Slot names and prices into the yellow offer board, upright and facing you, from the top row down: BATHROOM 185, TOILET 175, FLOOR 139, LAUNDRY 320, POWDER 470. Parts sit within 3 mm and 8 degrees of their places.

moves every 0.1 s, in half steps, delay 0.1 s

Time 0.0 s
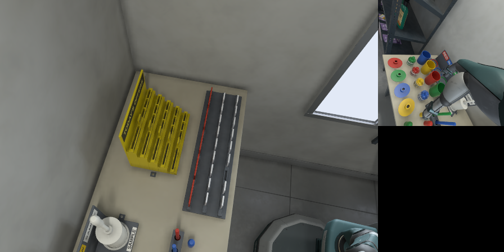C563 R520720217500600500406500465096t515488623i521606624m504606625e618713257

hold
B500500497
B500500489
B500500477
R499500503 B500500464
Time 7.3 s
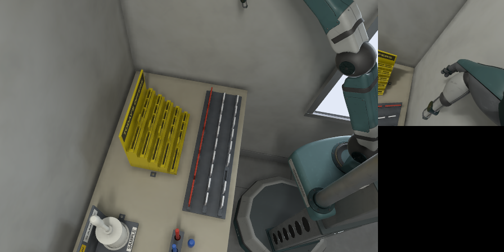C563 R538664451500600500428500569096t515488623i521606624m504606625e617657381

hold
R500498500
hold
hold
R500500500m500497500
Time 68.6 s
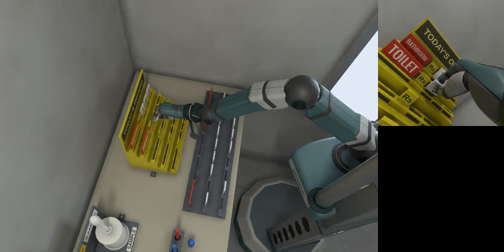C563 R475770400448582523419444518000t516540624i517556625m506545562e585679368

R488496502490500469500
R488496502489500467500
R488496502489500467500
R490498503490500469500
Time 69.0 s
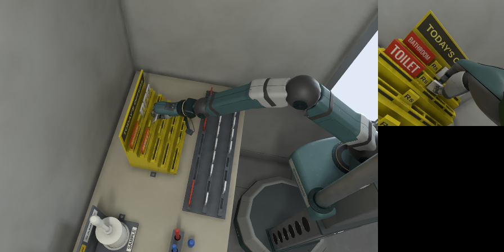C563 R474770400465592517410462520000t516540624i517556625m506545562e586678368

R488502504
R488504504500500496500
R492506506503500505500
R497506511503502510500
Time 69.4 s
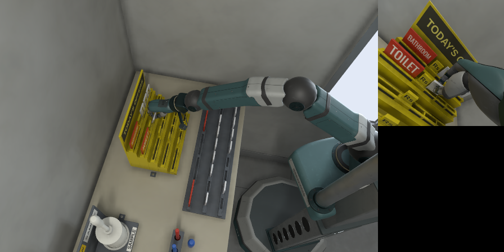C563 R472770401477596513406475522000t516540624i517556625m506545562e584681368

hold
hold
hold
R499504503501500502500
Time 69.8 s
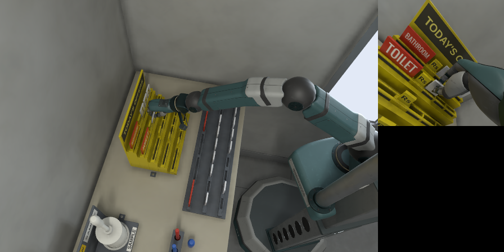C563 R471771402473595514407471522000t516540624i517556625m506545562e584682369

R498510505502500504500
R498510505
R499508503t503507498i501493498
Rt501502499i500497499
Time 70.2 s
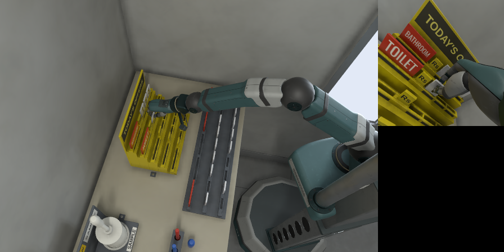C563 R471772403472595515407469522000t516540624i517556625m506545562e583683369

R500500500t500499500i500501500
R500498500t500496500i500503500
R500496500t500495500i500504500
Rt500491500i499507499m500499505
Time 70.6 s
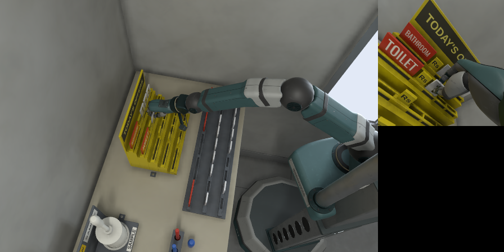C563 R471772403472595515407469522000t516538624i517558626m506545562e583683369

R500494500m500499504
R502484499i499503500m500499507
R505472497
R519464485m500501504
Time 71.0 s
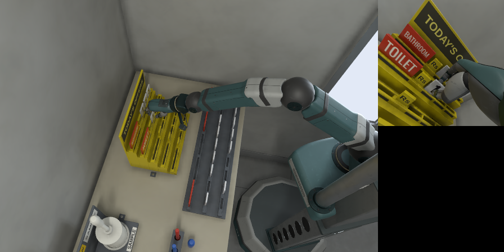C563 R471771403472595515407469522010t515530624i516564625m507544567e584682369

R536466470499498498500i499500500m500500502
R557488449497496495500m500500502
R572514435496494493500m500500502
R579528426496494493500m500500502
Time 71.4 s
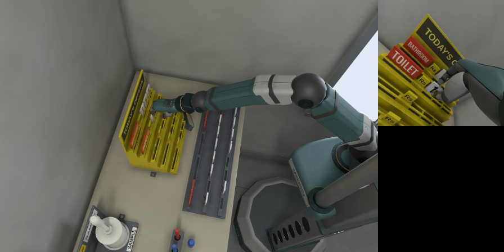C563 R478765397473595514407470521010t516529624i515565625m507544571e589673366

R580532425496494493500
R582532424496492493500m500500502
R582532424496492493500
R581530423496492493500
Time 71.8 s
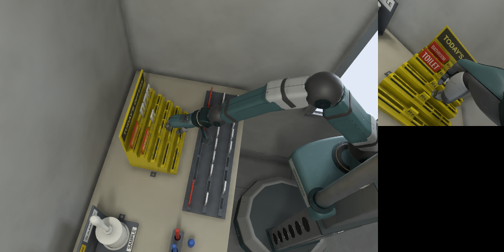C563 R494771382476597511405475517010t516529624i515565625m507544574e595665361

R579530424495492491500
R579532424495490491500
R579532424496490493500
R581532423496488493500
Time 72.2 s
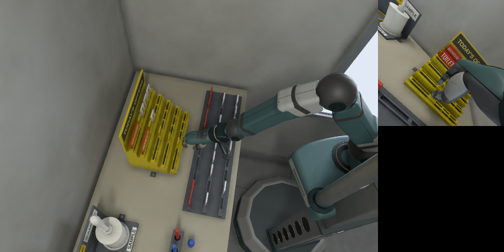C563 R511778367480598507403480512010t516529624i515565625m507544575e600660355

R581530423498488492500
R579530424498486492500
R578532425498486492500
R572532430498486492500
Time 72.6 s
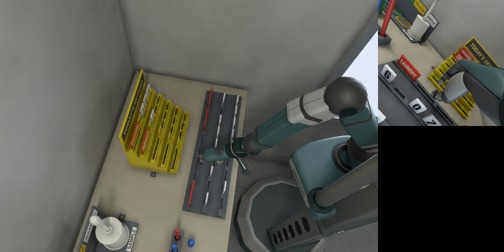C563 R527784351484599504401484503010t516529624i515565625m507544575e602657350

R565532438498488492500
R552532449497490495500
R538530461498492496500
R524524473498494496500
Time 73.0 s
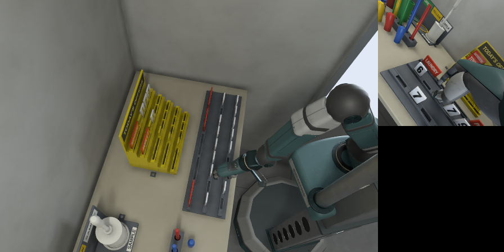C563 R541791339489599501401489495010t516529624i515565625m507544575e602658345

R514516484
R507506492499498498500
hold
hold
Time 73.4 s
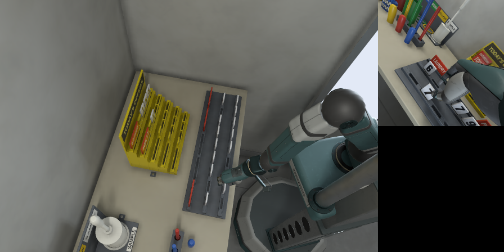C563 R544794336490600500401490492010t516529624i515565625m507544575e600659343

hold
R500510500
R500520500t500504500i501495500
R500530500
R500534500i500495500
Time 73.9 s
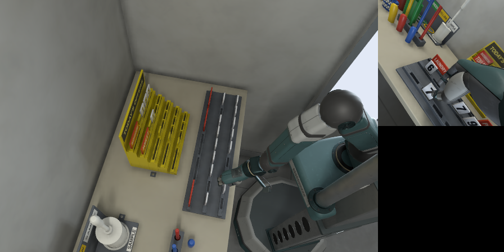C563 R545796335491600500401491492009t516530624i515564625m507544575e598661343

R500528500t499503500i500495500
R500518500t499503500i500495500
R500508500t500503500i501495500
Rt500504500i501494500
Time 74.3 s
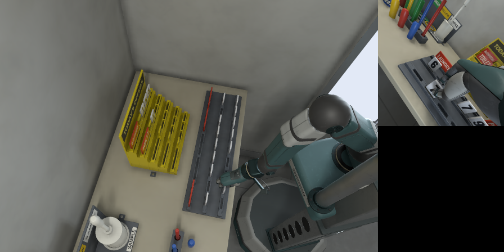C563 R544802335490600500401491492001t515534624i516557626m507544575e593665342

hold
Rt500502499i500496498m500500499
Rt501506498i501492497m500500497
Rt501510496i502490495
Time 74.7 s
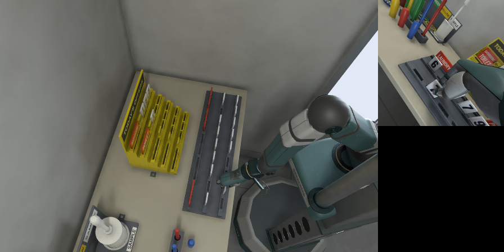C563 R544802335490600500401490492000t515536624i516554626m507544574e593665342

R500488500i502491496m500500497
R500472500t501510497i502490496m500500497
R502450499m500500497
R499434503m500500497
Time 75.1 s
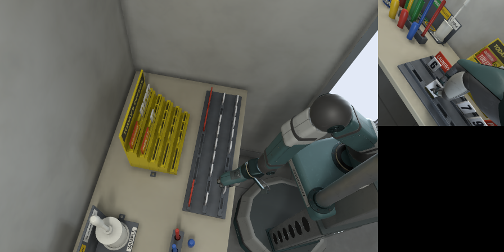C563 R544800335491600500401491492000t516537624i517554625m507544570e595664342

R488420516501504502500
R473418535501508506500m500500497
R455436560503512510500
R440460579502516512500m500500497
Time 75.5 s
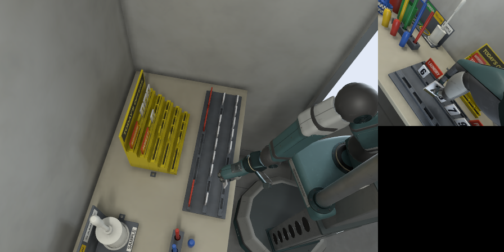C563 R542785338489599501401489494000t514537624i517553625m507544567e608653345

R432474589503518514500
R431478591504518516500m500501498
R432476593506516515500
R433478595506514515500
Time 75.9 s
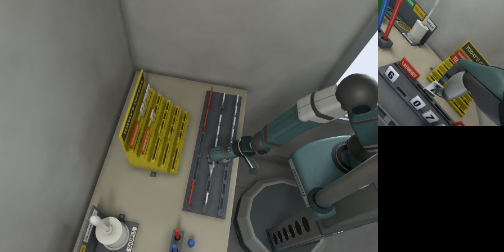C563 R528778355480598505402479506000t514537624i517553625m507544564e608654351

R432478593508514516500
R434478592508512516500
R434476592508512516500
R434476592508512514500
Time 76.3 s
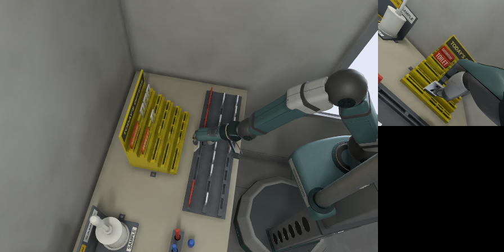C563 R514773374471595511406469514000t514537624i517553625m507545564e603657357

R432478593508510514500
R431478591508510516500t503510497m500500499
R433478590510510515500
R433478588509508513500
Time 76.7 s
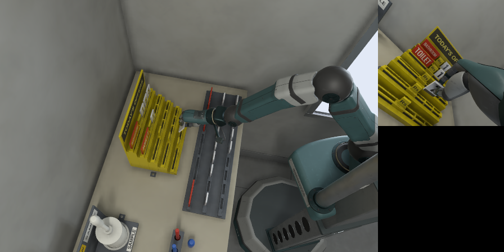C563 R500768392463591519411459519000t514537624i517553625m507545563e598663364

R435484578509506513500
R439490564508504511500
R444498544507502510500
R452504528505500509500
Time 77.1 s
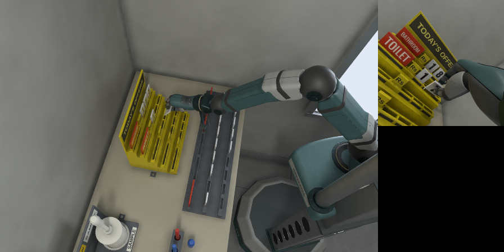C563 R486765408456586526415451520000t515537624i517553625m507545563e593671370

R466508513504500507500
R479506507
R490504503
R497504499501500502500
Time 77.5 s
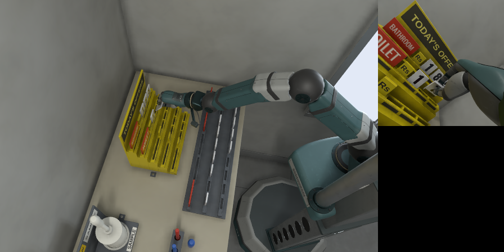C563 R478766412453584528417447519000t515537624i517553625m507545563e588677372

R500504500t504510497
hold
hold
R502500499
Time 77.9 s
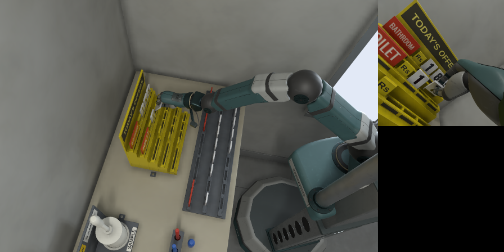C563 R478766413452583529418446519000t515537624i517553625m507545563e588678372

hold
hold
R500506500500500496500
R498512501499500494500
R497514499
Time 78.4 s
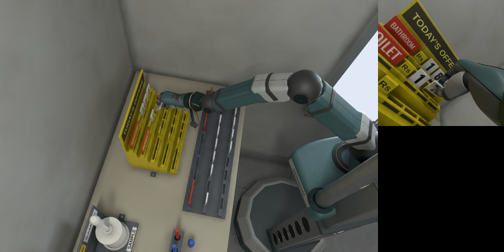C563 R478767413454584528417448519000t515537624i517553625m507545563e588678372

R499512498
R499506494500500500500
R497502490499498498500
R494502492496498488500
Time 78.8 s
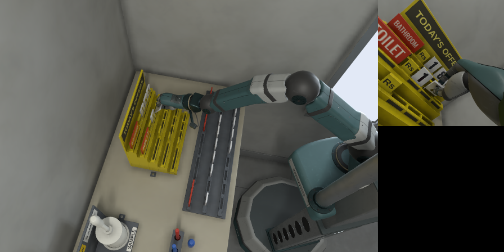C563 R477769412455585528416449519000t515537624i517553625m507545563e587679372

R490500498491500480500
R488498504491500475500
R488498504490500473500
R490498503490500473500
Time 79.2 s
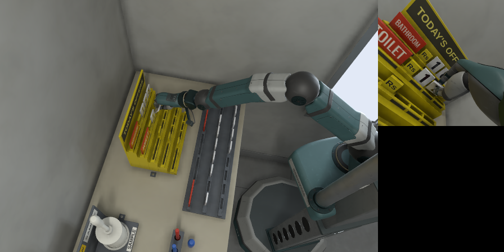C563 R476770412467591523410462520000t515537624i517553625m507545563e586679372

R490500503490500476500
R488502504
R488504504499500498500
R492506506503500505500
